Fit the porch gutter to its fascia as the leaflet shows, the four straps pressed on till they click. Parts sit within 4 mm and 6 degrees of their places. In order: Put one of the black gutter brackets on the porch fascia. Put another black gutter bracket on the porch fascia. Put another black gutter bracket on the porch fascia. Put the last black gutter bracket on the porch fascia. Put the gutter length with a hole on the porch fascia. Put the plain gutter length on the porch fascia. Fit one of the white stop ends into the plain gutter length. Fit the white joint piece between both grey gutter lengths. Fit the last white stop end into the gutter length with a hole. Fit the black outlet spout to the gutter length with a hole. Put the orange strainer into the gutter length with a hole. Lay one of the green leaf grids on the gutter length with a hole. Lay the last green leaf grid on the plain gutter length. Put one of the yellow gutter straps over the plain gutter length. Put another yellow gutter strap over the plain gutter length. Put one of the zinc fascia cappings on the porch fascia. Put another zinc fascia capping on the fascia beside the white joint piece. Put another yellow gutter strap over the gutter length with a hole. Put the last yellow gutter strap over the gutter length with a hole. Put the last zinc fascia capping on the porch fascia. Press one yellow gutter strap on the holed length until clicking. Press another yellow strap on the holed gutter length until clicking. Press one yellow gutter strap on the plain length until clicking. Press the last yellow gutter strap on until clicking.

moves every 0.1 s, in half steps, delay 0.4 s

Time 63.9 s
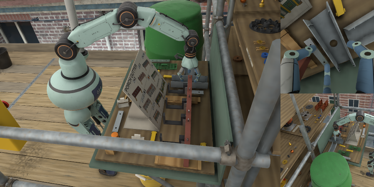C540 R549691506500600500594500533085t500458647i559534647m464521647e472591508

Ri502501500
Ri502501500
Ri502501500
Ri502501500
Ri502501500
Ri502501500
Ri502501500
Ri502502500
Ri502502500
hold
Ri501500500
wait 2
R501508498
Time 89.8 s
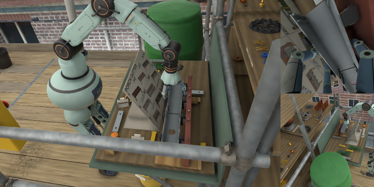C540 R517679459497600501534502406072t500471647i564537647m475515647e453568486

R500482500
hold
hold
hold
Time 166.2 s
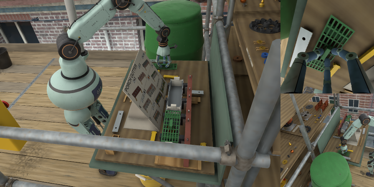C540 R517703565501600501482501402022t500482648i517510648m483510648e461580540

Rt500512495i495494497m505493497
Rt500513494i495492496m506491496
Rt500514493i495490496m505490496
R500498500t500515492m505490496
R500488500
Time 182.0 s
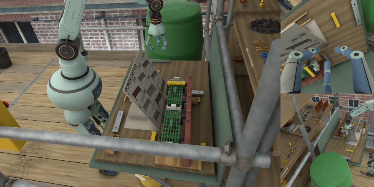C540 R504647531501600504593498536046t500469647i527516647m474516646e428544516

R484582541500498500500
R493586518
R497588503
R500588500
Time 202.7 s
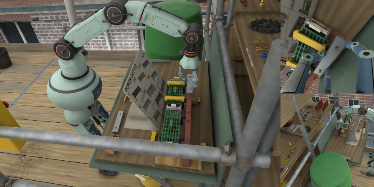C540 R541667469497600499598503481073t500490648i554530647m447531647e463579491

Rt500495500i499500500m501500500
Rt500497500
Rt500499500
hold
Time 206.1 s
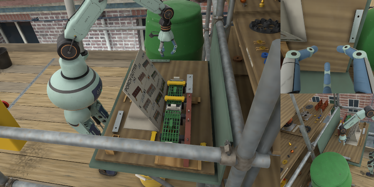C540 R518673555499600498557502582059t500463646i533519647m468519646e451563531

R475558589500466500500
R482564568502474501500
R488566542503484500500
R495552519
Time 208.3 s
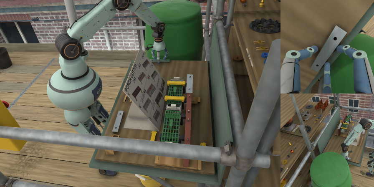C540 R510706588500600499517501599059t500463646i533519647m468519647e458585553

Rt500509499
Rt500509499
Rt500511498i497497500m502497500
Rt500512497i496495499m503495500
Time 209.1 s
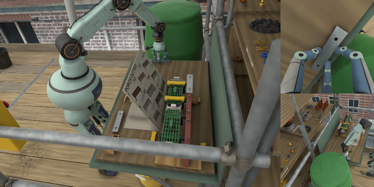C540 R510706588500600499517501599041t500475649i525517647m475517647e458585553

R500488500
R501472498
R503450490500502500500
R503436474500508500500
R508436441500518500500
R512444408500526500500
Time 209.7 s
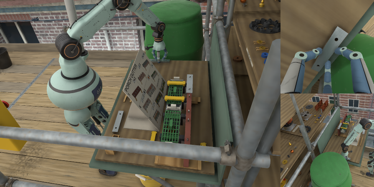C540 R510704588500600499517501599040t500476648i525517647m475516647e457583552

R515452392500530500500
R515454392499532502500
R515452392499532502500
R516452394499530502500
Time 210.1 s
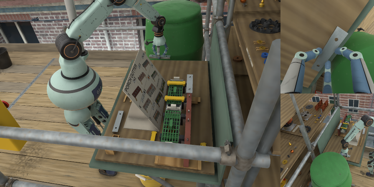C540 R512692578500600499526501597040t500476648i525517647m475516647e454572544

R516452394499532502500
R515454392500532500500
R515454392500532500500
R515456392499530502500
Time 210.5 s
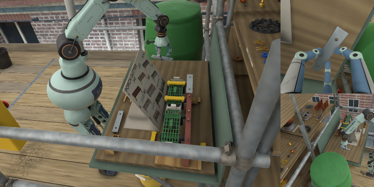C540 R515681555500600499548501588040t500476648i525517647m475516647e452564530

R516458391499532502500
R516462391499532502500
R516468388497532500500
R517472386497532500500
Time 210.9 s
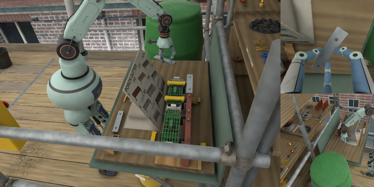C540 R518671531499600500567501574040t500476648i525517647m475516647e449558518

R516476385499532502500
R516480385500532500500
R516486385498532499500
R517488384497534500500
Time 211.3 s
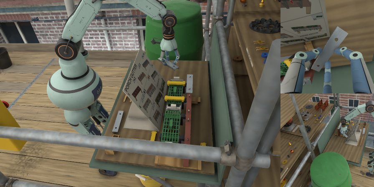C540 R521664507498600500583501555040t500476648i525517647m475516647e448557507

R517492384499534502500
R517492384499532502500
R515494382497532500500
R515494382497532500500
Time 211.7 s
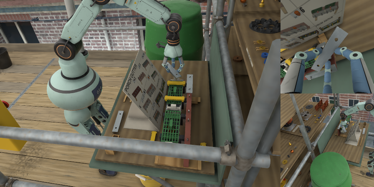C540 R524659482498600500594502534040t500476648i525517647m475516647e450561496

R517494381498534499500
R517494386498532499500
R515498398499528502500
R511502412499524502500
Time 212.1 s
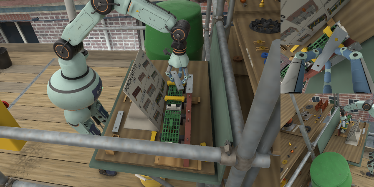C540 R528658456497600500600503509040t500476648i525517647m475516647e454569484

R507514445497516500500
R502520478498506499500
R501514496
hold
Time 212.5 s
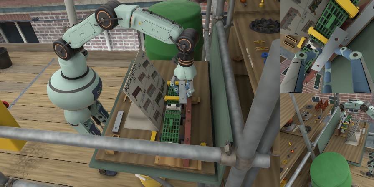C540 R531657433496600501599504486040t500476648i524517647m475516647e458584472

hold
hold
R510500501497500497500
R517502499
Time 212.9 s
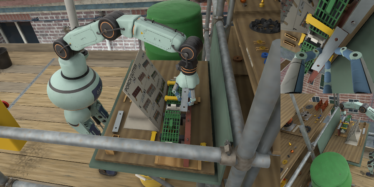C540 R532660427497600501598503482040t500476648i524517647m475516647e459587470

R520508498498500496500
R518516497
R513516497498500499500
R506516500
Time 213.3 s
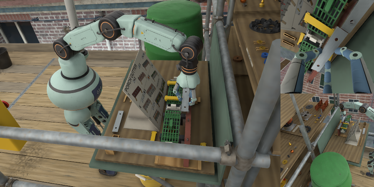C540 R533660427498600500598502482040t500476648i525517647m475516647e460588470

R503512500
R500510500
R500506500
hold
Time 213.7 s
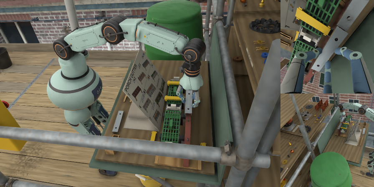C540 R536663427499600499598501482040t500476648i525517647m475516647e462592470

hold
R499504502
R499510502
R500512500
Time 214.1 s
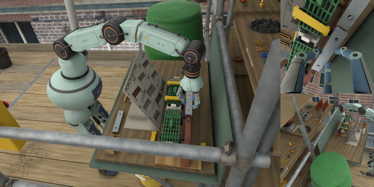C540 R536665427499600499598500482040t500476648i525517647m475516647e462593470

R500512500
hold
R500502500
hold
hold
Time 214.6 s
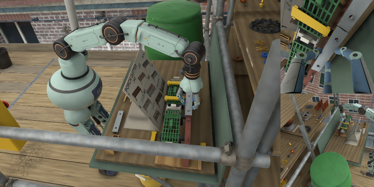C540 R536667427499600499598501482040t500476648i524517647m475516647e462593470

Rt500507497i498495499m502495499
Rt500499500i499500500m501500500
Rt500498500i502501500m498501500
Rt500496500i504502500m496502500
Rt500487499i510504500m490504500
Rt500489498i510503499m491503499
Rt500494498i505500499m496500499
Rt500501499i498497500m502497499
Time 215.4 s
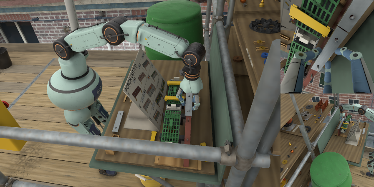C540 R536667427499600499598501482043t500474648i525518647m474518648e462593470

R500496500
R500486500m503498500
R500478500
R500476500
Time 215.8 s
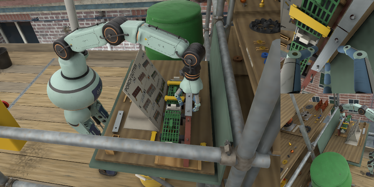C540 R536667427499600499598501482060t500463647i534520646m467520647e462593470

R500482500
R500490500
hold
hold
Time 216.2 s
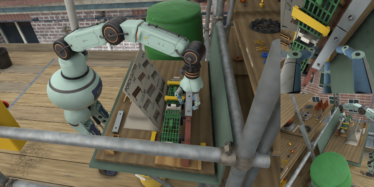C540 R536664427499600499598500482054t500465647i530518647m470518647e462592470

hold
R510496503498500496500t500512500i490494500m510494500
R521492510498502490500t500503499i495497499m504497499
R539484519496504483500t500503500i496498500m503498500
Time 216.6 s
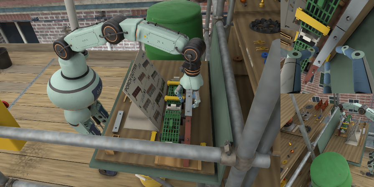C540 R536662427499600499598501482053t500465647i530518647m470517647e461592470

R555476528494504476500t500505500i495497500m505497500
R562474531492504472500t500504500i496497500m504498500
R559474529492504472500t500505500m504498500
R544480522494504479500t500503499i495497498m505498498
R527488515497502487500t500508497i490494495m510494495
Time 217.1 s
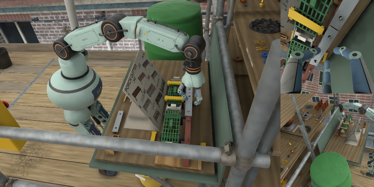C540 R543660430508600496598491480042t500470646i524514647m475514646e461588473

R515494507499500492500t500502499i496498499m503498499
Rt500505498i493496497m507496497
Rt500497502i506503503m495503503
hold
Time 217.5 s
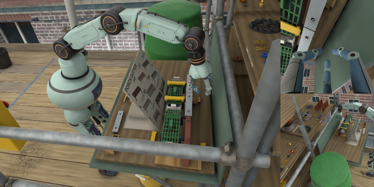C540 R554655435525596491594474478029t500477646i519511646m481511646e461583478

hold
Ri503502501 B499496500
B497488500
B496480500
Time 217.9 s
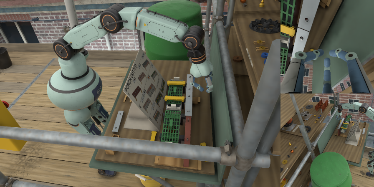C540 R555654436527596491593471478021t500480645i515509645m484509645e461583478

B494474500
B493470500
B493469500
B494472500
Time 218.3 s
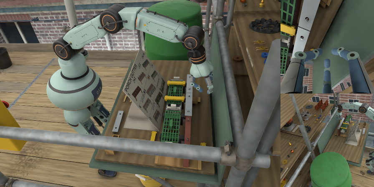C540 R554654434527596490593471478029t500477646i520511647m480511646e459583474

B495476500
B496483500
B498491500
B500496500
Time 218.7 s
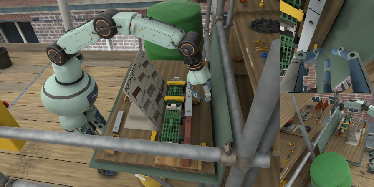C540 R549654421527596491593471478029t500477646i520511647m480511646e454583461

B502493500
B504484500
B506476500
B507471500
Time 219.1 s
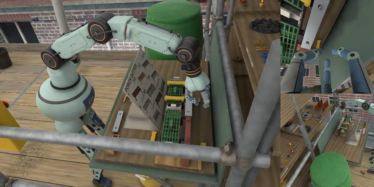C540 R546654414527596491593471478030t500477646i520511647m480511646e452583456

B507469500
B506470501
B506473501
B505480500
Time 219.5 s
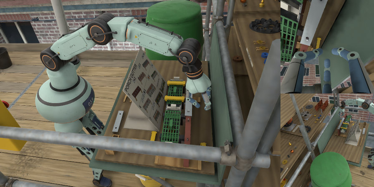C540 R547654407527596491593471478030t500477646i520511647m480511646e452583447

B503488500
hold
hold
hold
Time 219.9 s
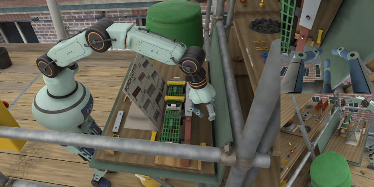C540 R548654394527596491593471478030t500477646i520511647m480511646e453583435

hold
hold
hold
hold
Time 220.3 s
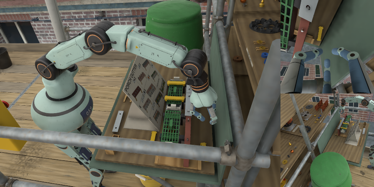C540 R548654393527596491593471478030t500477646i520511647m480511646e453583434

R496500499
R494502498
hold
hold
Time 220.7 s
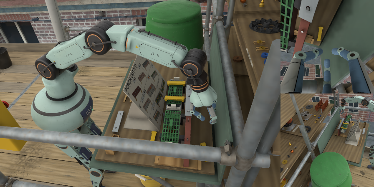C540 R548654393527596491593471478030t500477646i520511647m480511646e453583434

hold
Rt500503501i499500501m500500501
Rt500516501i499501504m500500504
Rt500536495i499503508m499500508
Rt500548486i493500507m505497507
Rt500538485i492499504
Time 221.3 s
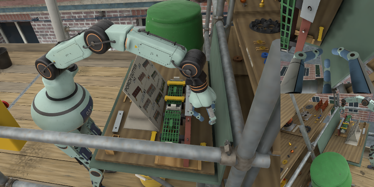C540 R547654393527596491593471478030t500477646i520511647m480511646e452582434

Ri493498501m506496501
Rt500507495i495498500m502498501
Rt500505496i498499500m502498500
hold
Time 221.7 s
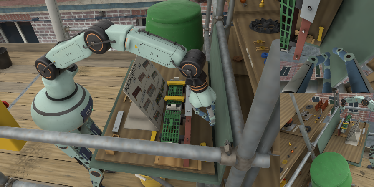C540 R547654392527596491593471478027t500518641i519514655m480511655e452582434

Rt500495504
Rt500495504
Rt500495504
Rt500495504
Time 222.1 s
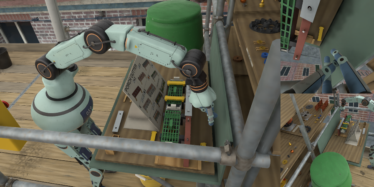C540 R547654392527596491593471478029t500532632i513512655m484508656e452582434

Rt500495504
Rt500495504
Rt500495504
Rt500494503
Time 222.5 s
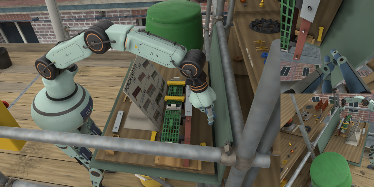C540 R547654392527596491593471478025t500527635i513512655m485508655e452582434

Rt500494503
Rt500494503
Rt500494503
Rt500494503
